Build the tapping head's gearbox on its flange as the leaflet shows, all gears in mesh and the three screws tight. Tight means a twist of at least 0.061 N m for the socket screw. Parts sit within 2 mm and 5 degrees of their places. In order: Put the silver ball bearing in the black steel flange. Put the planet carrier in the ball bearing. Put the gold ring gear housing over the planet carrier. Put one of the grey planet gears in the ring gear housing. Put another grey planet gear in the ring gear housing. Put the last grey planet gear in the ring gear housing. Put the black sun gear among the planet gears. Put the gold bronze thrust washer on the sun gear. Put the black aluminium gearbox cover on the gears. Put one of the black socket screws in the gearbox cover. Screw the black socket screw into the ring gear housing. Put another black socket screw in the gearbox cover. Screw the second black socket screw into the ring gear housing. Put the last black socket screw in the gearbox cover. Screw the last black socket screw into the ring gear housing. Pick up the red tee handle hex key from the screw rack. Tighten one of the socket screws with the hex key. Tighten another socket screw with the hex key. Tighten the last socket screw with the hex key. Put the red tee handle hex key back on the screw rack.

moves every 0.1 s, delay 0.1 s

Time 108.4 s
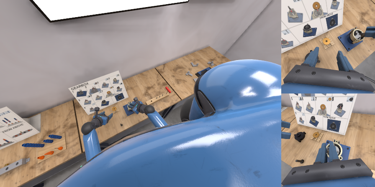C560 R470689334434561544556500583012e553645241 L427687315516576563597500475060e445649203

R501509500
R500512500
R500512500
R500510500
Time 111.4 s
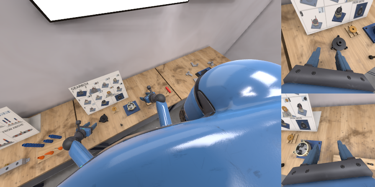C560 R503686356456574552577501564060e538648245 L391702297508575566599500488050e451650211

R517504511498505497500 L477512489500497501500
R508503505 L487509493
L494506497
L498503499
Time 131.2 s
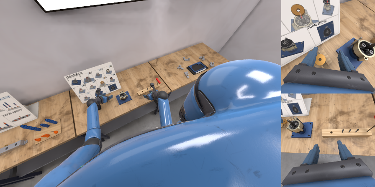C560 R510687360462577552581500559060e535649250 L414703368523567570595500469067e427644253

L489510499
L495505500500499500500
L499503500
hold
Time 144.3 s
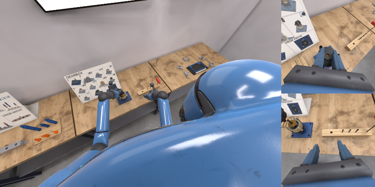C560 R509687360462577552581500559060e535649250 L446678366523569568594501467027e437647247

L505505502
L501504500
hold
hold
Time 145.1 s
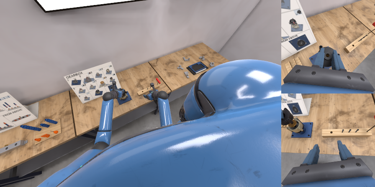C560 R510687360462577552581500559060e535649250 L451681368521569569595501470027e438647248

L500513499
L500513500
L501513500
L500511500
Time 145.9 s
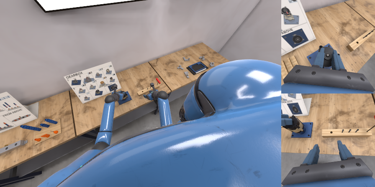C560 R510687360462577552581500559060e535649250 L452692368521569569595500470027e438647248

hold
hold
hold
L500501499
L500500500500500501510
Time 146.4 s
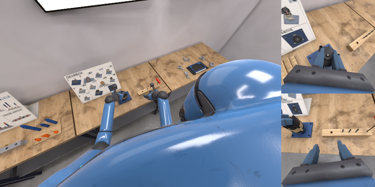C560 R510687360462577552581500559060e535649250 L452692369522569569595500470027e438647248

L500500500500500500507
hold
hold
hold
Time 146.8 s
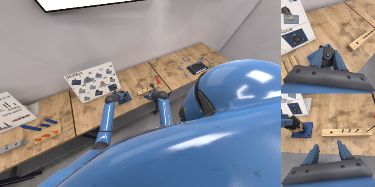C560 R510687360462577552581500559060e536649250 L452692368522569569595500470035e438647248

hold
hold
hold
R499501503502491497462 L500489499
R499502506503482494500 L499480497500501501526
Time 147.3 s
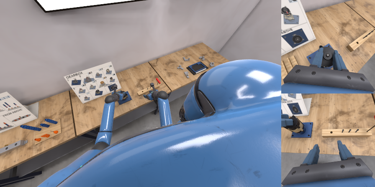C560 R509687360462577552580499560060e535649250 L452691368522569569595500470034e438647248

R499502507503480494500 L499481483499502501500
R499503507503480494500 L499487466498503500500
R500502507504479493500 L498493455497504500500
R500502506504479493500 L497498451497504501500
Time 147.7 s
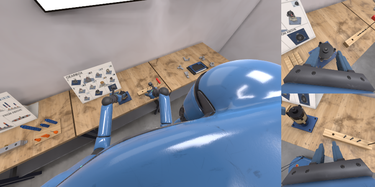C560 R509688363455578542557489581022e534650257 L451684358523570567594500467060e438649241

R499502505504479493500 L497501450497504501500
R500502506504480493500 L498502450497504501500
R500503507503480494500 L498502451497504501500
R500503508503478493500 L498502451497505501500
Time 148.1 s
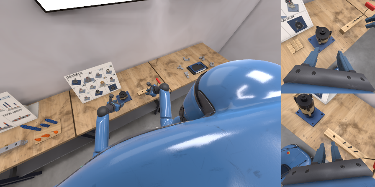C560 R509689366452581534531480593022e535651267 L449684339525573563593501462060e438651223

R500504509504473491500 L498503454498505501500
R501505510506468490500 L499504459498504500500
R502505512507464488500 L499506471498502500500
R502505513507460487500 L499507484
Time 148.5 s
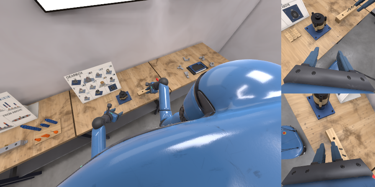C560 R509692370452586517481471594022e535651279 L448685318529576558590500456060e440650206

R502506515507459487500 L499504494
R503506515507459486500 L500502499
R504506515507459486500
R504505516508458487500
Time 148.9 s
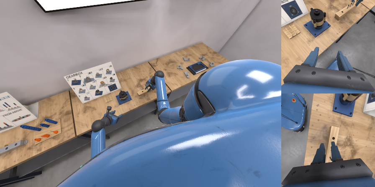C560 R511694377466594500425473560022e534647295 L448687315529576558590500456060e440649201

R504505516508458487500
R504506516508459487500 L500499499
R504507516507461487500
R504507516507464488500
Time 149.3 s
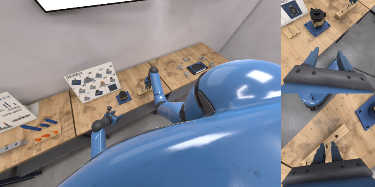C560 R513697384487599496401487500022e530643306 L448687315529576558590500456060e441649202

R502506512505474491500
R501505506503485495500
R501503502502493498500
hold
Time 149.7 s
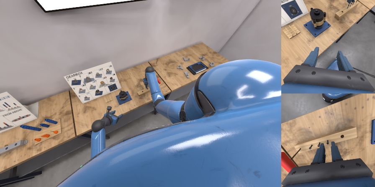C560 R514700388500600500406500466022e528641309 L448687315529576558590500456060e441649201

R500500500
hold
hold
hold
hold
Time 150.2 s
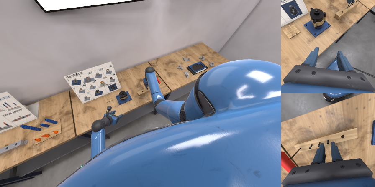C560 R514700388500600500406500466022e527641309 L448687315529576558590500456060e440649202

hold
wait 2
R500505499
R500510499499500500500
R500511499
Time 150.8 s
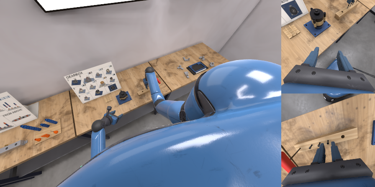C560 R514700388500600501406500466022e527641309 L448687315529576558590500456060e440649202

R500509500
hold
hold
hold
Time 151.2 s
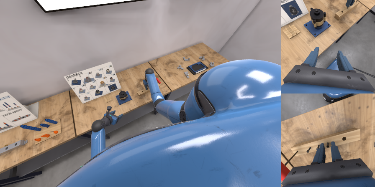C560 R514705388500600499406500466022e527641310 L448687315529576558590500456060e441649201

R500500499500500500478
hold
hold
hold
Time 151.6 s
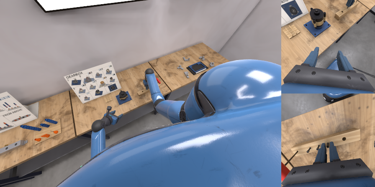C560 R514705388500600499406500466008e527641310 L448687315529576558590500456060e441649202

hold
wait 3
R500490500
R500478500
R500468500
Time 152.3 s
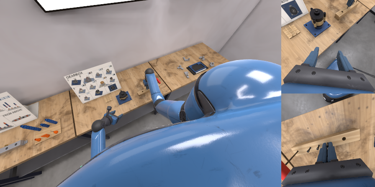C560 R514703388500600500406500466007e527641309 L448687315529576558590500456060e441649201

R498463499500497500500
R486468494500481500500
R473477487500463500500
R467486484500453499500
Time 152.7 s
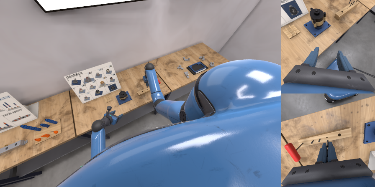C560 R511689387500600500411500455007e526641309 L448687315529576558590500456060e440649202

R464491483499449500500
R464493483499448500500
R464493483500449500500
R465493483500449500500
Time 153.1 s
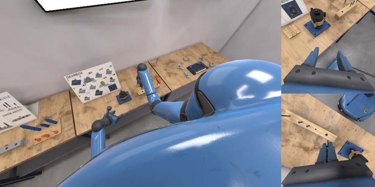C560 R496684380500600500467500406007e522642306 L448687315529576558590500456060e441649202

R465494483499448500500
R464493484500448501500
R464493483500449501500
R464493483500449500500
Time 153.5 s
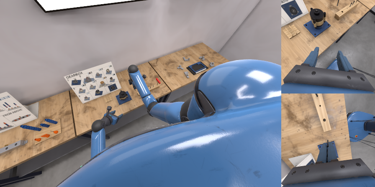C560 R480681373500600500543500410007e516642304 L448687315529576558590500456060e440649202

R464493483500449500500
R464493483500448500500
R464493483499449500500
R464495484499449500500
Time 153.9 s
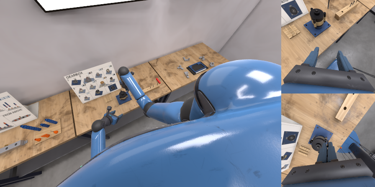C560 R466679367500600501591500458007e509640303 L448687315529576558590500456060e441649202

R465498484500450501500
R471503486500458501500
R479506490500469501500
R489507494500483500500
